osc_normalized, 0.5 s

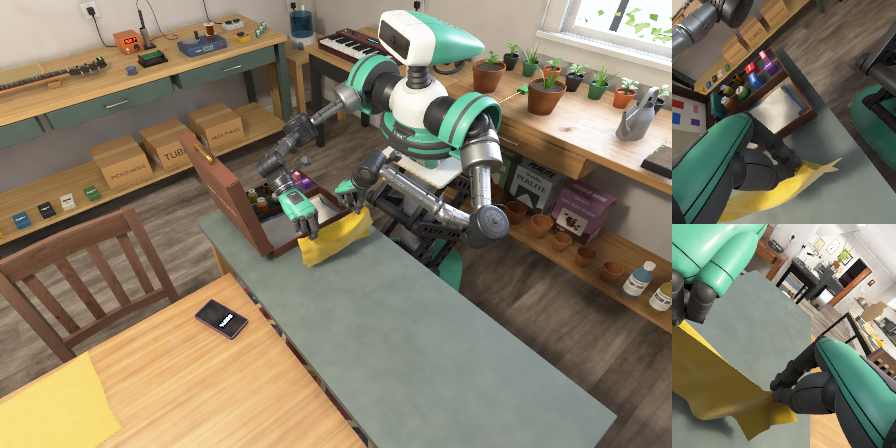R 562 89 926, 1 24 -97, 0 97 24, 0, tips 14 41 125, 23 49 125, 8 52 126, -10 43 56, -22 42 51. L 397 90 923, -1 13 -99, 1 99 13, 0, tips 14 -42 125, 27 -48 125, 9 -53 127, -10 -44 56, -22 -42 51. Base. Camera 998 778 1717, -44 -58 -68, -77 63 -4

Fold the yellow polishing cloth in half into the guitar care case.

[0.032, -0.265, -0.114, 0.110, -0.004, -0.008, 1.00, 0.000, 0.000, 0.000, 0.000, 0.000, 0.000, 0.000, 0.000, 0.000, 0.000, 0.000, 0.000, 0.000, 0.000, 0.000, 0.034, -0.261, -0.114, 0.046, -0.008, -0.012, 1.00, 0.000, 0.000, 0.000, 0.000, 0.000, 0.000, 0.000, 0.000, 0.000, 0.000, 0.000, 0.000, 0.000, 0.000, 0.000, 0.000, 0.000, 0.000]
